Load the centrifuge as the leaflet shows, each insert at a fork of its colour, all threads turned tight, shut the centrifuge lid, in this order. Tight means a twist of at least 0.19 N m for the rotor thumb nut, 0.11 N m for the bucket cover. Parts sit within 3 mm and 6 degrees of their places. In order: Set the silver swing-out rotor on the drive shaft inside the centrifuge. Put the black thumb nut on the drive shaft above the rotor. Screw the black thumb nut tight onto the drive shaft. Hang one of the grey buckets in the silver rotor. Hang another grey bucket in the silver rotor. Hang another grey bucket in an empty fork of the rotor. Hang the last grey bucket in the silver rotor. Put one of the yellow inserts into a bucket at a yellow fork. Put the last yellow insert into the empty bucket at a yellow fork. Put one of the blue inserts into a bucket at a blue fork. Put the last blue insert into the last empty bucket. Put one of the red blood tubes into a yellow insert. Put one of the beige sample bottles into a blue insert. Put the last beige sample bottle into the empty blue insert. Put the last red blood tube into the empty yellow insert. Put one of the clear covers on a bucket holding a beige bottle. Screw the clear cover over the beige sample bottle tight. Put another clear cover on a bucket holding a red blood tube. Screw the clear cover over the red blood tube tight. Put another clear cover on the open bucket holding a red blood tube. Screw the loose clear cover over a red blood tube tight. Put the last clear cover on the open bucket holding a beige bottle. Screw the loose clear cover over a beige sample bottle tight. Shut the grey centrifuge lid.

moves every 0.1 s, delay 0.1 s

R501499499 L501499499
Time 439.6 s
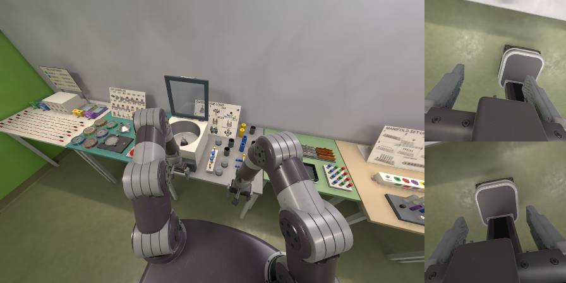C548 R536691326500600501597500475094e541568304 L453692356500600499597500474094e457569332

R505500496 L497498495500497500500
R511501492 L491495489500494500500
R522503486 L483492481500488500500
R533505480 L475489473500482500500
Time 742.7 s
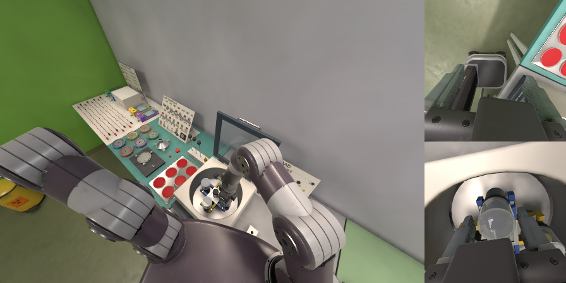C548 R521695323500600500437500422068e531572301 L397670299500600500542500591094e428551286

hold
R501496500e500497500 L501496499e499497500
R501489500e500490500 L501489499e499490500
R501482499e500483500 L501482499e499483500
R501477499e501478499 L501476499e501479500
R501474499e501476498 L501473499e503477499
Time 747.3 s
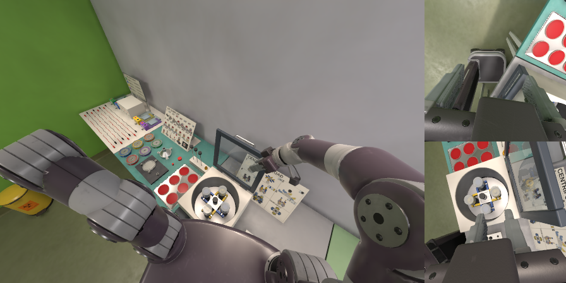C547 R548627336461586532568504573030e559543260 L397670300500600500542500591094e428552287

R513497554
R508506554502501501500
R503512551501501501500
R500515546
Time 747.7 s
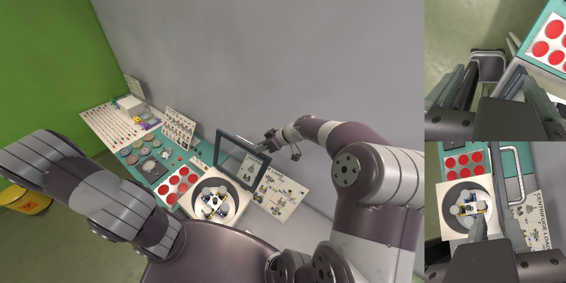C548 R553625359457584535564500577030e564548278 L397670299500600500542500591094e427552286

R499514534
R499509521501501499500
R499504509
hold
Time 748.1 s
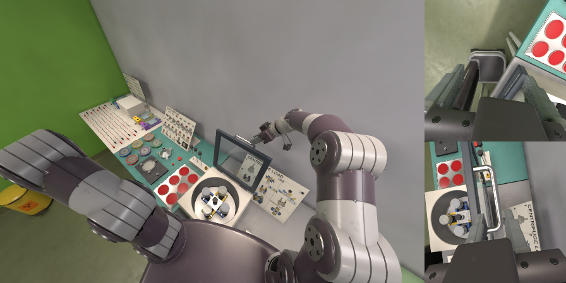C548 R553630374458584534564500577030e565556291 L397670299500600500542500591094e427552286

R500499498
hold
R500501499
R498506502
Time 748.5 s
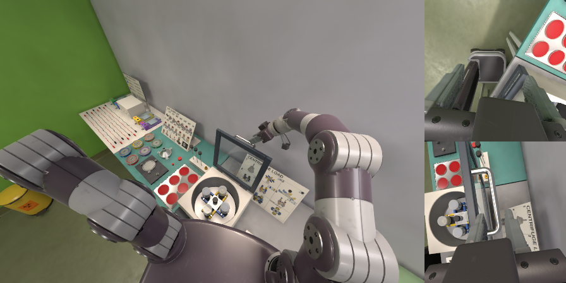C547 R553630375458584535564500577030e565556293 L397670300500600500542500591094e428552286

R496511504
R494516505
R492518506
R493515505
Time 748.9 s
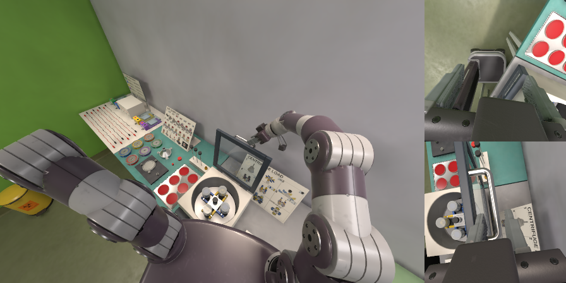C548 R551635377458584535564500577030e565559295 L397670299500600500542500591094e428552286

R496511503
R498506500
hold
hold
